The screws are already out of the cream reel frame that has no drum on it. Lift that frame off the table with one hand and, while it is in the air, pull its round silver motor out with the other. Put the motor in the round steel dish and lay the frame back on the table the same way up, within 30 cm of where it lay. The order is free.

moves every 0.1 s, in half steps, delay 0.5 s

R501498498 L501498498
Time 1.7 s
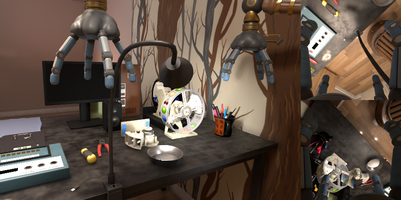C511 R599513469500600500413500451195t500390679i609500679m500609679r391500679e681450404 L463513400500600500587500549195t500610679i610500679m500390679r390500679e454450296

hold
R501496496e496504507 Le496504505
Re497512510 Le494510506
Re498516512 L501496496e493516508
Re498520514 Le491520508
Re498524514 Le491522510
Re499524516 Le490524512
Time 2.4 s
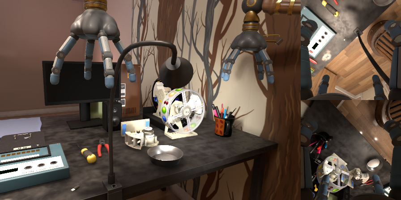C511 R599513469500600500413500451195t500390679i609500679m500609679r391500679e681450404 L463513401500600500587500549195t500610679i610500679m500390679r390500679e454450296

Re499524518 L499498498e488526511
Re497526518 L499498498e488526511
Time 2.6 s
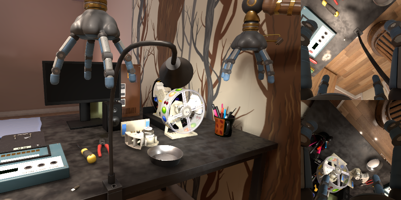C511 R599513469500600500413500451195t500390679i609500679m500609679r391500679e681452405 L463513400500600500587500549195t500610679i610500679m500390679r390500679e453452296

R501498498e497524516 Le490524512
Re495520515 Le492520512
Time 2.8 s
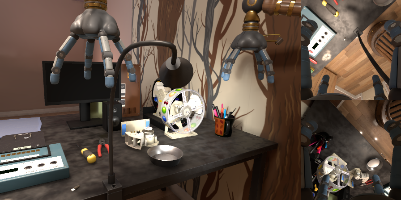C511 R599513469500600500413500451195t500390679i609500679m500609679r391500679e681454406 L463513400500600500587500549195t500610679i610500679m500390679r390500679e452453297

Re496518513 L501500498e493516510
R501500498e496512511 Le493512508
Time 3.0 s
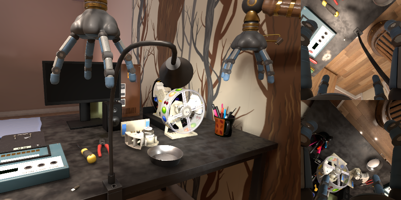C511 R599513469500600500413500451195t500390679i609500679m500609679r391500679e682458407 L463513400500600500587500549195t500610679i610500679m500390679r390500679e451458297

Re495508509
hold
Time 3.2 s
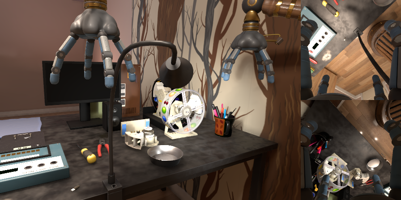C511 R599513469500600500413500451195t500390679i609500679m500609679r391500679e682460408 L463513400500600500587500549195t500610679i610500679m500390679r390500679e450460298

hold
hold
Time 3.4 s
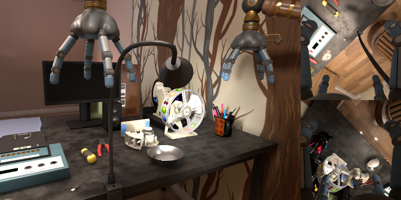C511 R599513469500600500413500451195t500390679i609500679m500609679r391500679e682462409 L463513400500600500587500549195t500610679i610500679m500390679r390500679e449462298

R493502496t500505500i495500500m500495500r505500500e496492511 L475502501503510509500t500494500i494500500m500506500r506500500e469464499
R487504496499498502500t500511500i489500500m500489500r511500500e499484516 L449502503505522518500t500489500i489500500m500511500r511500500e454444494
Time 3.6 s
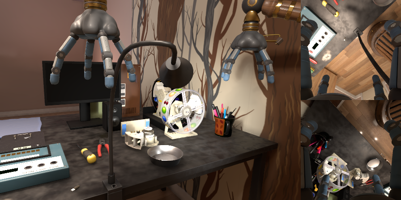C511 R599513469500600500413500451195t500390679i609500679m500609679r391500679e682464410 L463513400500600500587500549195t500610679i610500679m500390679r390500679e448464299

R483506495499496502500t500511500i489500500m500489500r511500500e499482518 L442502505506526521500t500489500i488500500m500511500r512500500e464454495
R481508494t500509500i489500500m500489500r511500500e495486517 L451504510506526523500t500491500i489500500m500511500r511500500
R478508495499496502500t500506500i489500500m500489500r511500500e489492515 L463504518508526523500t500494500i489500500m500511500r511500500
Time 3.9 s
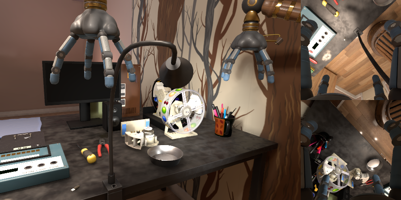C511 R599513469500600500413500451195t500390679i609500679m500609679r391500679e682465410 L463513401500600500587500549195t500610679i610500679m500390679r390500679e448464299

R476508495499494504500t500505500i489500500m500489500r511500500 L474504523508526523500t500495500i489500500m500511500r511500500
R475508494t500506500i489500500m500489500r511500500 L485506527508526521500t500494500i489500500m500511500r511500500
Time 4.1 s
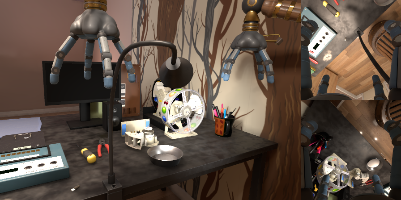C511 R598514469500600500413500450192t500394679i606500679m500606679r394500679e682463411 L459513401495600501589504545192t500606679i606500679m500394679r394500679e443458298

R475508494501496502500t500507500i489500500m500489500r511500500 L494508532510526522500t500493500i489500500m500511500r511500500
R475508494501494504500t500508500i489500500m500489500r511500500 L503508537510526522500t500492500i489500500m500511500r511500500e506504514
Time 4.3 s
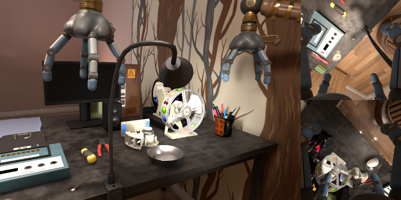C511 R596514469499600500414499449179t500401679i599500679m500599679r401500679e683462412 L454514402489599503592508538179t500599679i599500679m500401679r401500679e441456297

R473508494499494504500t500508500i489500500m500489500r511500500 L515510540511526520500t500492500i489500500m500511500r512500500
R473508494499496504500t500509500i489500500m500489500r511500500 L524512545511528520500t500491500i488500500m500512500r512500500
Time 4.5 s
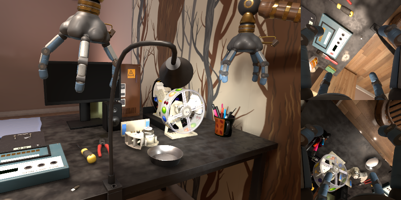C511 R593516469499600499415498448165t500406679i591500679m500591679r409500679e681461414 L449514405479598508595518526165t500594679i591500679m500409679r409500679e439452298

R475508494499496504500t500509500i489500500m500489500r511500500 L528510551511528518500t500491500i488500500m500512500r512500500
R474508496499494504500t500509500i488500500m500488500r512500500 L535512550512530516500t500491500i488500500m500512500r512500500e506498529
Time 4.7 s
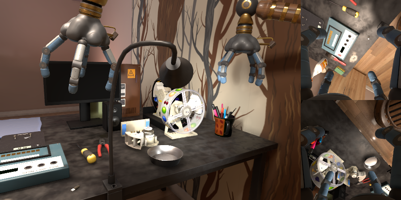C511 R591516468498600499415498447157t500409679i586500679m500586679r414500679e680462414 L447515408474596512595523519157t500591679i585500679m500414679r414500679e438452298

R472508496499494504500t500509500i488500500m500488500r512500500 L539512552512530516500t500491500i489500500m500512500r511500500e505496531
R472506496499496504500t500510500i488500500m500488500r512500500 L541512552510530514500t500490500i495500500m500505500r505500500e505496531
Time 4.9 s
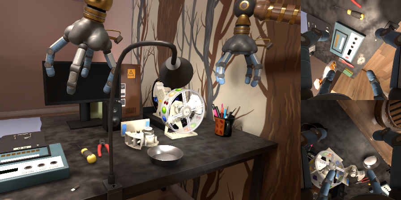C511 R588517468497600499417497445145t500414679i579500679m500579679r421500679e679462415 L447516412468593518595531511145t500586679i579500679m500421679r421500679e439452299

R473506494499496504500t500511500i487500500m500487500r513500500 L542514553509532513500t500488500i496500500m500504500r504500500e507496531
R475506494499494504500t500512500i487500500m500487500r513500500 L541516552509534511500t500488500e507494531
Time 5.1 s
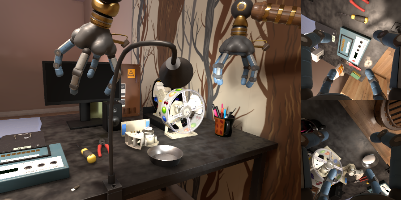C511 R585519467496600498418495444133t500419679i572500679m500572679r428500679e677462415 L449517418463590525593537502133t500580679i572500679m500428679r429500679e439452301

R475506494499494504500t500512500i489500500m500489500r511500500 L541516550507534511500t500492499i484500497m500516497r515500497e507494531
R472506496499494504500t500513499 L538518547506534508500t500498500i499500500m500501500r501500500e505492531
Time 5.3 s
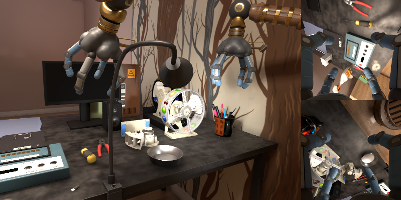C511 R582520467494600497419494442120t500425679i565500679m500565679r435500679e675463416 L453519424461586533590543494120t500575679i564500679m500435679r436500679e440452304

R472506496498494506500t500513499 L538518547504534507500t500499500e504490528
R472504496498494506500t500504499i493500498m500493498r507500498 L535520544505534506500e503488530
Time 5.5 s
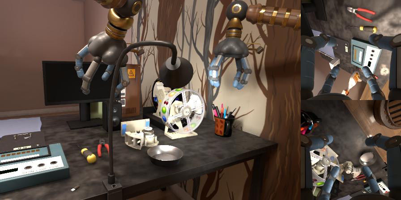C511 R578521467493600496420492440103t500433679i556500679m500556679r444500679e672463417 L458520432460582542585550483106t500567679i559500679m500441679r441500679e441451309

R473504494499496504500t500513495i477500491m500477491r523500491 L531524541503534505500
R473506494499496504500t500503500i501500500m500501500r499500500 L528524538500536506500m500499500
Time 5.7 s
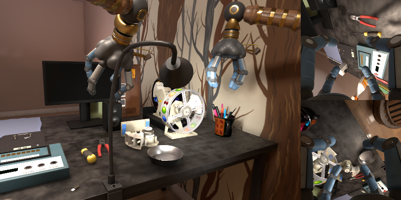C511 R575522467492600496422491439091t500439679i550500679m500550679r450500679e671463417 L462522437462579547581553476099t500560679i558500679m500442679r442500679e441450311

R472506496499494504500t500507498i493500497m500493497r507500497 L527528533500536506500
R472506496498494506500t500498503i512500504m500512504r488500504 L524532530499536504500e503476537
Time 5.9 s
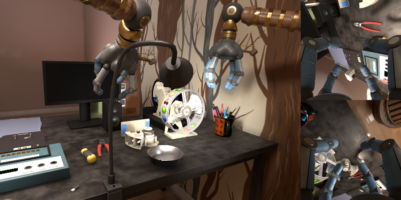C511 R572522466491599495423490437078t500447679i545500679m500545679r455500679e669463418 L466524442465577553575557467088t500557679i550500678m500450678r450500678e442450314

R472504496498494506500 L522536525497534503500e502470540
R472504496497494503500 L520540523495534503500
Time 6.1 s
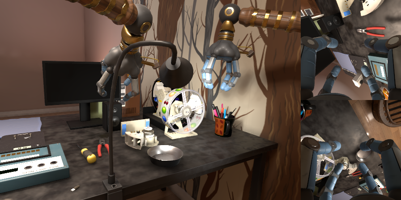C511 R569523466489599494425487435069t500453678i542500679m500542679r458500679e667464419 L470526448470576558569559458093t500557679i556500679m500444679r444500679e442448317

R474504496497496503500 L518546518493534504500
R476504495499496504500 L515550513493534504500
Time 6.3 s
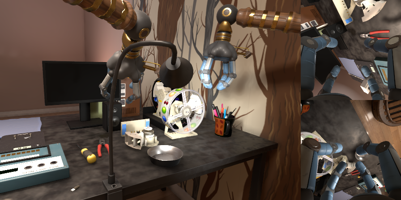C511 R566524466488599493426486434051t500460676i531500675m500531675r469500675e665464419 L474529453476575562561561449094t500557679i557500679m500443679r444500679e442447321

R480504496499496504500 L515558507491534503500e520462565
R483502495499496504500 L515568498488534505500
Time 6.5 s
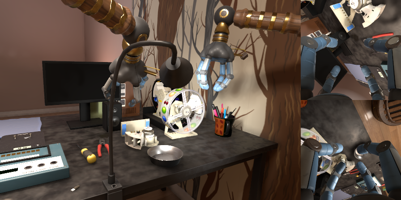C511 R563525466486599492428484433054t500460677i534500676m500534676r466500676e663464420 L477533456483575564552562441094t500557679i557500679m500443679r444500679e443445324

R485502495499496504500 L512572495486532506500
R486502498 L511570491486526504500
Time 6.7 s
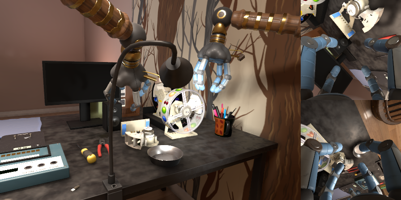C511 R559525465485598490430482431065t500458679i542500679m500542679r458500679e660464421 L480539460492576564541561432094t500557679i557500679m500443679r444500679e444440331

R488500498499498502500 L509556490489518503500e543490557
R493500496 L505532489493510502500e528500532
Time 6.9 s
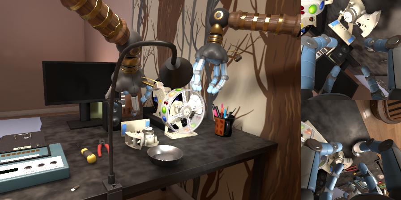C511 R557526465484598489431481430065t500458679i542500679m500542679r458500679e659464421 L481544461497578563533560427094t500557679i557500679m500443679r444500679e444439333

R497498495 L503510490
hold
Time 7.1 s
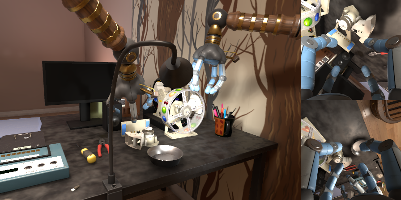C511 R554527465483598488433479429065t500458679i542500679m500542679r458500679e657464422 L484554461505581559519557420094t500557679i557500679m500443679r444500679e449434344

hold
hold
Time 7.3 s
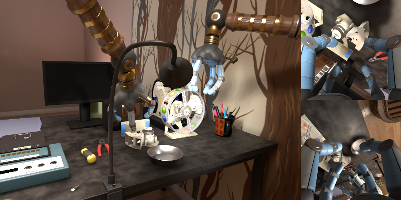C511 R553527465482598487433479429065t500458679i542500679m500542679r458500679e656464422 L484560461508583555512554417094t500557679i557500679m500443679r444500679e451432347

hold
L502498494
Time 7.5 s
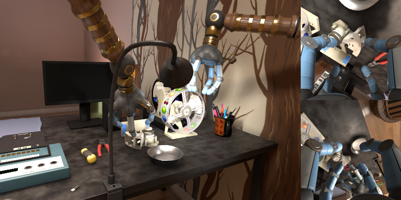C511 R552527465482597487434478428065t500458679i542500679m500542679r458500679e656464422 L485564460510585552508552415094t500557679i557500679m500443679r444500679e454433350

R501498496 L502496492
hold
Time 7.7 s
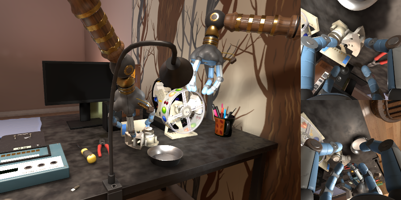C511 R552527465482598487434478428065t500458679i542500679m500542679r458500679e656464422 L485564460510585552508552415094t500557679i557500679m500443679r444500679e454433350

L502498494
hold
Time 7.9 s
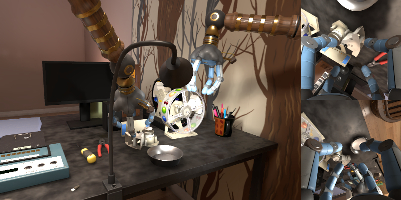C511 R552527465482598487434478428065t500458679i542500679m500542679r458500679e656464422 L485564460510585552508552415094t500557679i557500679m500443679r444500679e454433350

hold
L504526499488502511500e539508535
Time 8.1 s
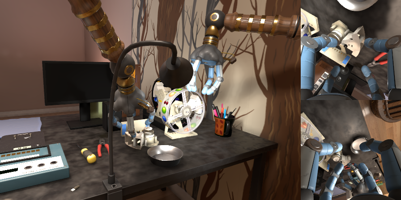C511 R552527465482597487434478428065t500458679i542500679m500542679r458500679e656464422 L485564460510585552508552415094t500557679i557500679m500443679r444500679e454433350

L507554504478502518500e572530553
R501498498 L512568514481502515500e585560543
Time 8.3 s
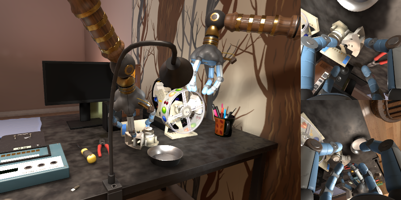C511 R552527465482597487434478428065t500458679i542500679m500542679r458500679e656464422 L485564459510585552508552415094t500557679i557500679m500443679r444500679e454433350

L509570519488502511500e587580522
L504558516e576570513
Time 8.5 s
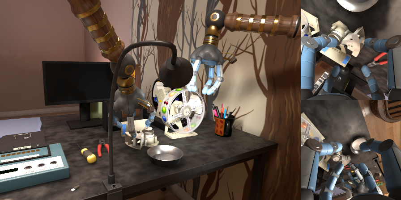C511 R552527465482598487434478428065t500458679i542500679m500542679r458500679e656464422 L485564459510585552508552415094t500557679i557500679m500443679r444500679e454433349

L500538508
L498516501
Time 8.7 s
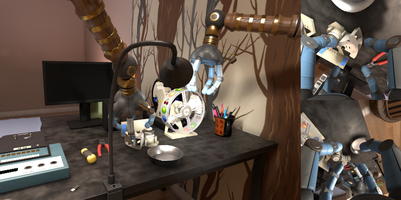C511 R552527465482598487434478428065t500458679i542500679m500542679r458500679e656464422 L485568460506588547505547412094t500557679i557500679m500443679r444500679e456434352

hold
hold
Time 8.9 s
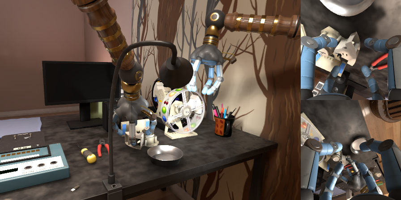C511 R552527465482598487434478428065t500458679i542500679m500542679r458500679e656464422 L486576462502591541502541409094t500557679i557500679m500443679r444500679e465439356

hold
hold
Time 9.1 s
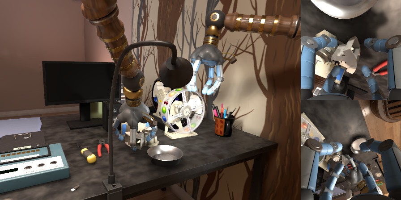C511 R552527465482597487434478428065t500458679i542500679m500542679r458500679e656464422 L486582464501592540501540408094t500557679i557500679m500443679r444500679e472447358

hold
L503496497
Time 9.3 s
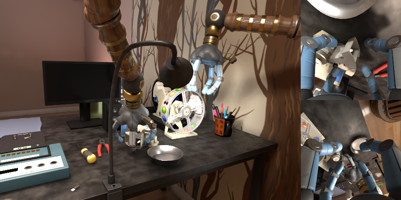C511 R552527465482597487434478428065t500458679i542500679m500542679r458500679e656464422 L486584464500592540501540408094t500557679i557500679m500443679r444500679e475449358

L503494497
hold
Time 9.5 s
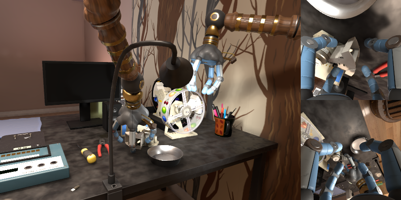C511 R552527465482598487434478428065t500458679i542500679m500542679r458500679e656464422 L486584464500592540501540408094t500557679i557500679m500443679r444500679e475449358

hold
hold
L501496496t500494500i494500500m500506500r506500500
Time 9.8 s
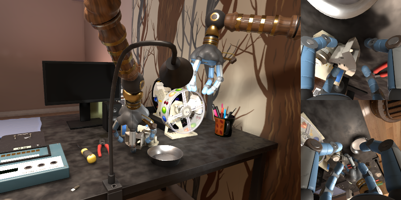C511 R552527465482597487434478428065t500458679i542500679m500542679r458500679e656464422 L486584464500592540501540408094t500557679i557500679m500443679r444500679e475449358

Lt500489500i488500500m500512500r512500500
Lt500488500i487500500m500513500r513500500
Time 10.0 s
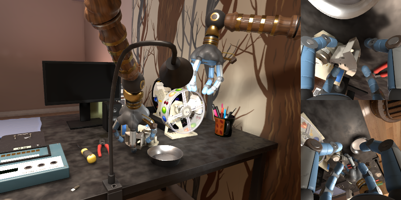C511 R552527465482597487434478428065t500458679i542500679m500542679r458500679e656464422 L486583464500591540501540409094t500557679i557500679m500443679r444500679e475449358

Lt500488500i487500500m500513500r513500500
Lt500488500i487500500m500513500r513500500
Lt500497499i495500498m500506498r505500498
Lt500488494i481500491m500522490r518500491
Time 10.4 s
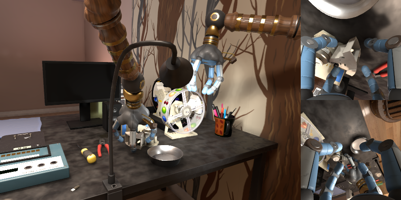C511 R552527465482597487434478428065t500458679i542500679m500542679r458500679e656464422 L486583465500591540501540409087t500553679i554500679m500446679r446500679e475449358

Lt500475486i463500478m501540477r535500479
Lt500466481i453500470m501549469r545499471
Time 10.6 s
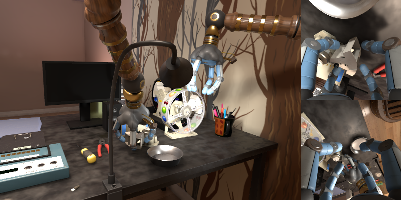C511 R552527465482597487434478428065t500458679i542500679m500542679r458500679e656464422 L486583465500592540501540408074t500547679i547500679m500453679r453500679e475449358

Lm501547470
Lt500469483
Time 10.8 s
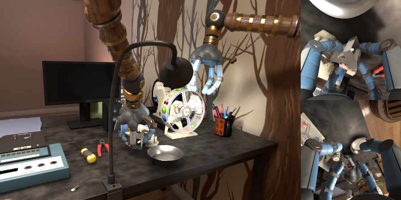C511 R552527465482597487434478428065t500458679i542500679m500542679r458500679e656464422 L486583465500591540501540409064t500540680i541500680m500457680r460500679e475449358

Li454499471m502547471r543498473
L500486494
